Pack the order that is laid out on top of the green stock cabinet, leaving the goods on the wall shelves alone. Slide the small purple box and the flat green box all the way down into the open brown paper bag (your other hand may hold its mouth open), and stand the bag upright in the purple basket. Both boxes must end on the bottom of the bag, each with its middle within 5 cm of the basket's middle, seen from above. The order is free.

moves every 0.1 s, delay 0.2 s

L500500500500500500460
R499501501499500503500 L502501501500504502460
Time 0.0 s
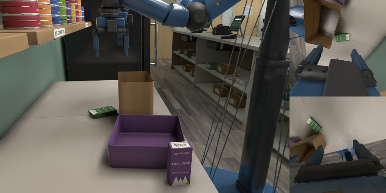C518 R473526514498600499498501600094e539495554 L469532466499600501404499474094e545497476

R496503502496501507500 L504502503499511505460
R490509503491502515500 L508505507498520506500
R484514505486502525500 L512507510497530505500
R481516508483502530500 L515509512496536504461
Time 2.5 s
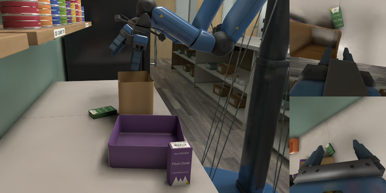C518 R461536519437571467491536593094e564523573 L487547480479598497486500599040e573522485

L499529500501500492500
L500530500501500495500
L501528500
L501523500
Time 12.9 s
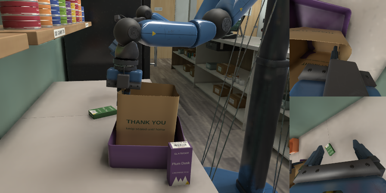C518 R461536519438571467491536593094e564523573 L483567410492599493400492503005e557503453

hold
hold
hold
hold
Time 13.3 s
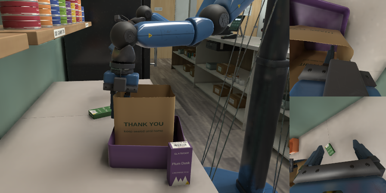C518 R461536519438571467491536593094e564523573 L481569410492599492400493502030e555500452

hold
L501489501
L502476502
L503463503
L505454503500501500530
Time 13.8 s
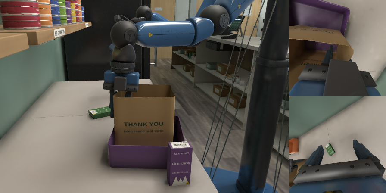C518 R461536518438571467491536593094e564523573 L481567410492599492400493502030e556501453

L509451498499506502500
L514455490498512504500
L522465478497521507500
L528476468495530510500
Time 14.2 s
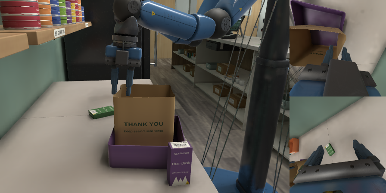C518 R461536519438571467491536593094e564523573 L483548410490599492401491506030e558504454

L532492463492534511500
L532506462490533512500
L531517464489531511500
L529524466487530511500
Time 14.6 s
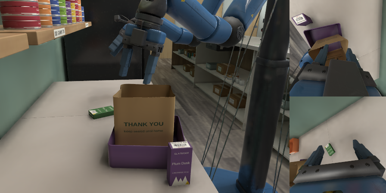C518 R461536519438571467491536593094e564523573 L495538398473596491413480546060e569511449

L528527468486529511500
L528527468484528510500
L527525468483526510500
L526523470484523509500
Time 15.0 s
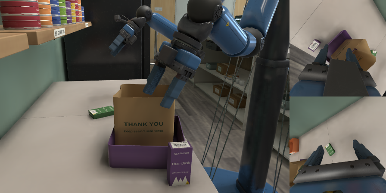C518 R461536519438571467491536593094e564523573 L508547383453588492448480583060e584518447

L521518478487517507500
L514512485490512505500
L506506493494506503500
L502501498
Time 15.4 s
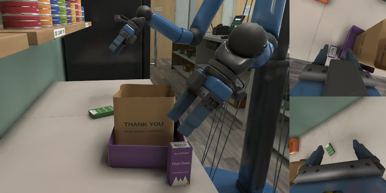C518 R461536518438571467491536593094e564523573 L519557370439578491480496598060e594521445

hold
hold
hold
hold
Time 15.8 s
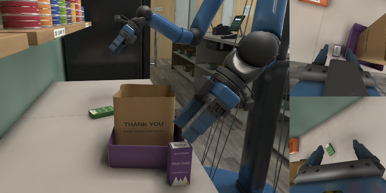C518 R461536519438571467491536593094e564523573 L520559368436576491486500599060e595521444

L496507500
L492514501
L490517501
L490518499500500499500
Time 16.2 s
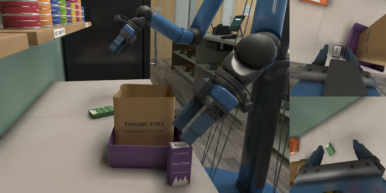C518 R461536518437571467491536593094e564523573 L519561368436576491486500599060e595521444

L492516499
L494513500
L497507500
hold
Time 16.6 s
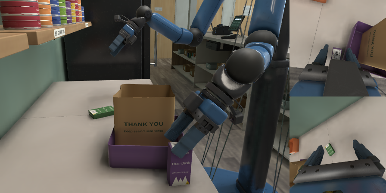C518 R461536519438571467491536593094e564523573 L515569368437577491486500599060e592519443

hold
L500499500500500500464
hold
hold
hold
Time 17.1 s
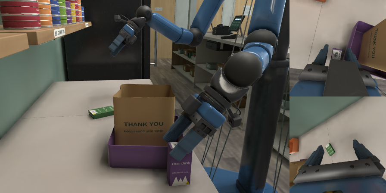C518 R461536519437571467491536593094e564523573 L515570368437577491486500599060e592519443

hold
hold
hold
hold
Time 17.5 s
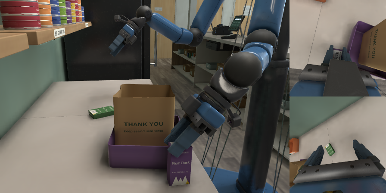C518 R461536519438571467491536593094e564523573 L514570368437577491486500599029e592519443

L500489501
L500477501
L500465502
L499456503
L499451504
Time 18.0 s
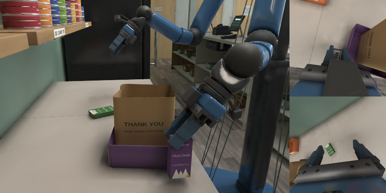C518 R461536518438571467491536593094e564523573 L514563368437577491486500599029e592519443

L499450504
L498449503
L498449503501500500500
L498450505502498499500
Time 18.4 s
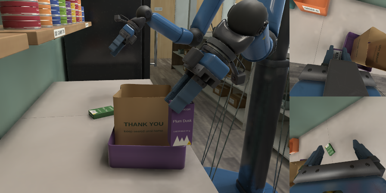C518 R461536519437571467491536593094e564523573 L514541370437577490485500599029e591518442

L496454509503494498500
L493469517505483494500
L491487525508472490500
L490497529508467490500
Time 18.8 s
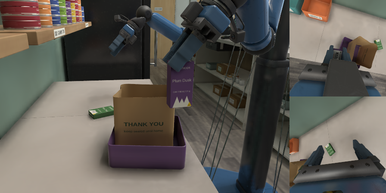C518 R461536518437571467491536593094e564523573 L513521373440579488477497597029e587514438

L490501530506465491500
L490502529504464493500
L491502529502464494500
L492501528500464496500
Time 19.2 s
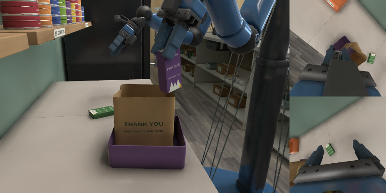C518 R461536519438571467491536593094e564523573 L508520386462588472432495573029e578515446

L492500528497464498500
L492500527495466499500
L492499525494469500500
L494499519495476500500
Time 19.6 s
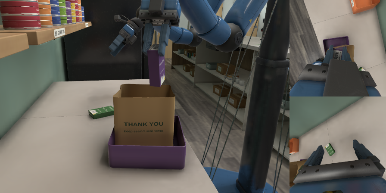C518 R461536518437571467491536593094e564523573 L504520398487589456404500527029e569514456

L496499513496484501500
L499500506497492501500
hold
hold
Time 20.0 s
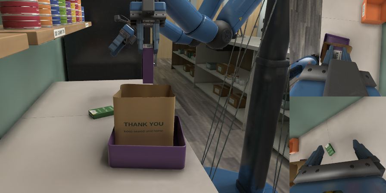C518 R461536519438571467491536593094e564523573 L502520406502585447400500496029e563512463

L500499500
L500501501
L500509501
L500520500
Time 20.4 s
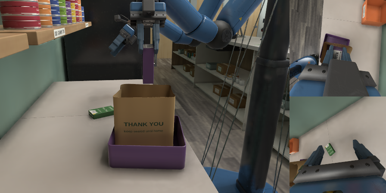C518 R461536518437571467491536593094e564523573 L502520406502585447400500495029e563512464

L500531499
L500539498
L501543499501500500500
L501543499
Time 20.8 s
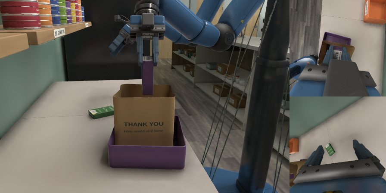C518 R461536519438571467491536593094e564523573 L502531406502585447400500495029e566515465

L500543499
L500541500
L500535501
L500528501
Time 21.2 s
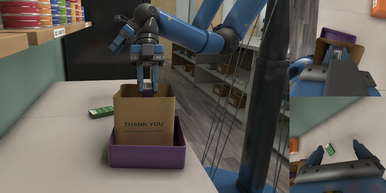C518 R461536518438571467491536593094e564523573 L502550405503585448400500495029e571519467

L500523501
L501520501
L501517501
L500514501500500500515
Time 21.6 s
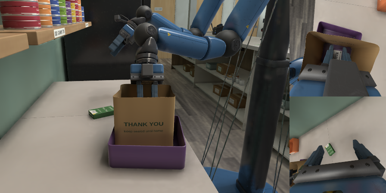C518 R461536519438571467491536593094e564523573 L502563405503585448400500495029e573520468

L500508501
L500502501
hold
hold
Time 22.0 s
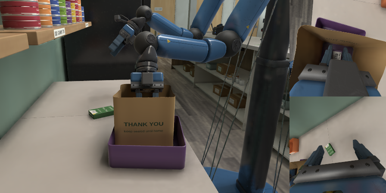C518 R461536519438571467491536593094e564523573 L502568406503585447400500495042e574521468

hold
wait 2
L500488500
L500475500
L500462499
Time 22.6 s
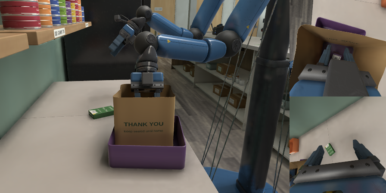C518 R461536519438571467491536593094e564523573 L502568406503585448400500495044e574521468

L500453500500500500540
L497451507500502499540
L493457517500506498540
L487473532500511496540
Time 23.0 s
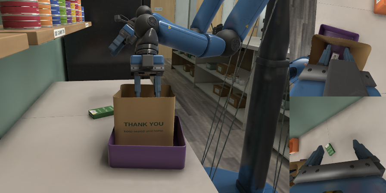C518 R461536519438571467491536593094e564523573 L502552406502585448400500495044e572520467

L482489545499515494540
L481498551499518493500
L481501551499520493500
L482504546498526491500
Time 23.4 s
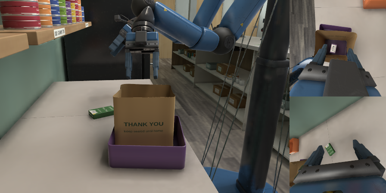C518 R461536518437571467491536593094e564523573 L496540419499585447401505511075e568519472

L484507539497531489500
L487511528496534488500
L491514519495536487500
L493514515493536487500
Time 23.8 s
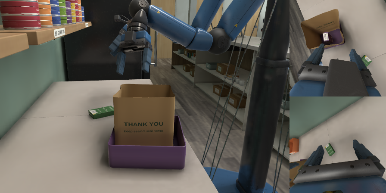C518 R461536519438571467491536593094e564523573 L488541439490584446414520547086e569520480

L493514515491536487500
L492514515490536487500
L493514515489535487500
L493514515487535487500
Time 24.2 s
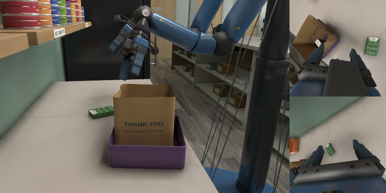C518 R461536518438571467491536593094e564523573 L484548447477582447457540581086e574523484

L492513515486534488500
L493514515485533488500
L493514515484533487500
L493513515482533487500
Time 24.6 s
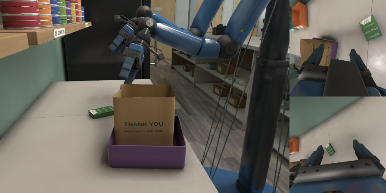C518 R461536519438571467491536593094e564523573 L481554453464577447511560580086e580526486

L493513516481532488500
L493514516480531488500
L493513515479531488500
L493513515478530488500
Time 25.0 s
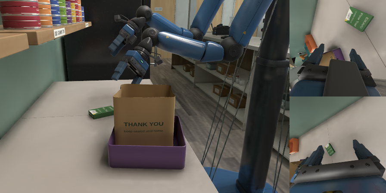C518 R461536519438571467491536593094e564523573 L478560460453571448556570544086e585528488

L493512515477529488500
L493512515475528488500
L493513515474527488500
L493513516473526489500
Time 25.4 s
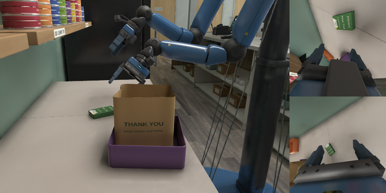C518 R461536519438571467491536593094e564523573 L474566467442564450577563489086e588529489

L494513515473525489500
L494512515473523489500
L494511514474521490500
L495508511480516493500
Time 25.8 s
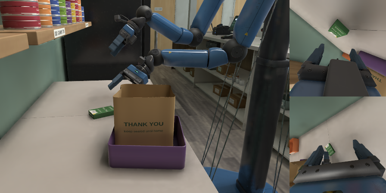C518 R461536519438571467491536593094e564523573 L471572474432554451571533438086e590530491

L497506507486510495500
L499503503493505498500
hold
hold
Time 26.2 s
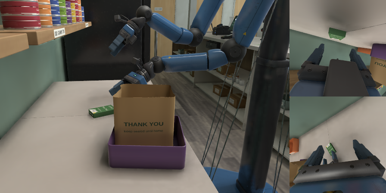C518 R461536519438571467491536593094e564523573 L469576479426547452555502417086e589529492

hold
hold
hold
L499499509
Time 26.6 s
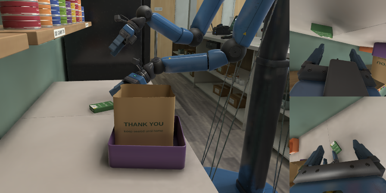C518 R461536519438571467491536593094e564523573 L469576479425547452554500416086e589530492

L497499518
L496500527
L494502531500499500500
L490511522
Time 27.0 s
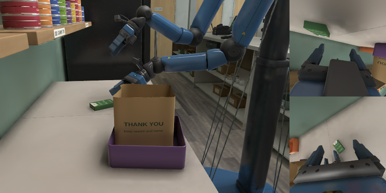C518 R461536518437571467491536593094e564523573 L468576483426547452554500416086e588529493

L485520508
L486522499500500499500
L489519495
L492515494
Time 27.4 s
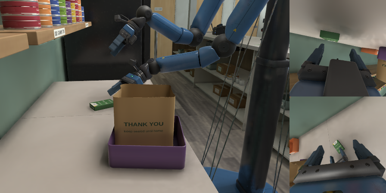C518 R461536519437571467491536593094e564523573 L464581492426547451555500416086e579525498

L496516494
L500516496500500498466
L503515497499500496500
hold
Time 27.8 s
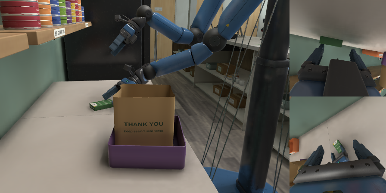C518 R462536519437571467491536593094e564523573 L459585490425545452555503416086e570520500

L503515496
hold
hold
hold
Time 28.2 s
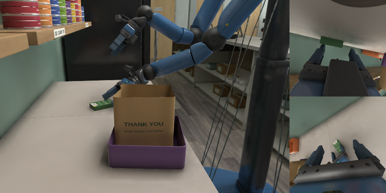C518 R462536519437571467491536593094e564523573 L459585490424544453555504416072e570520500

hold
hold
hold
L504507496
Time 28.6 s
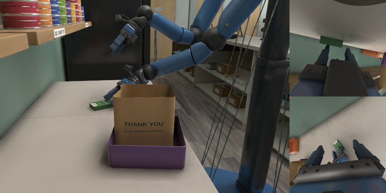C518 R462536519437571467491536593094e564523573 L459585490424544452555504416052e570520500

L504499497499500495538
L503488500
L503480506
L507482518499499499500
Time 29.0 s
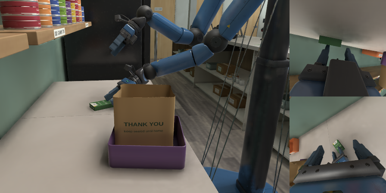C518 R461536519437571467491536593094e564523573 L460584490425546452555502416052e572522499

L512490526499498499500
L511495524
L507498517500499500500
L502499508
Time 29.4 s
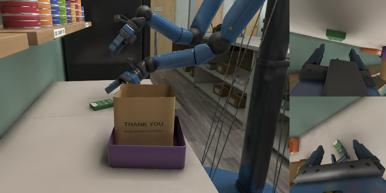C518 R461536518437571467491536593094e564523573 L462578496427547451556500417089e577523501

hold
L500500499
hold
L500501500
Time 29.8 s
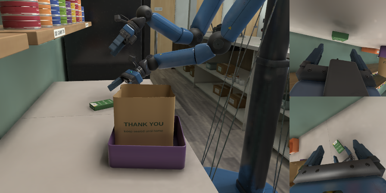C518 R461536519438571467491536593094e564523573 L464577501427547450557500418090e577523503

L496508497
L491515494
L488519492
L488520492
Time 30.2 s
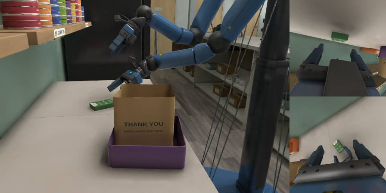C518 R461536519437571467491536593094e564523573 L463579500427547450557500418090e576523503

L490518494
L493513495
L497506498
hold
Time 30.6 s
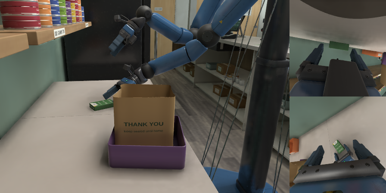C518 R461536518438571467491536593094e564523573 L458587497427547450557500418090e564514505

hold
L501500500500500500461
hold
hold
